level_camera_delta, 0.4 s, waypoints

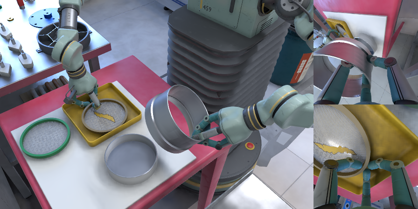R -234 737 715, 15 99 2, -66 8 74, 13, tips 0 -18 131, 12 7 132, -9 8 130. L 104 605 467, -74 66 17, 58 74 -33, 0, tips 0 10 144, 5 -2 145, -5 -1 145. Base. Camera 1457, 0 72 70, 100 0 0

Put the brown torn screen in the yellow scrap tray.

R500500500500500500522t500489503i510505500m488505502 L500500500500500500547t500471479i464521459m537520459 B500500500
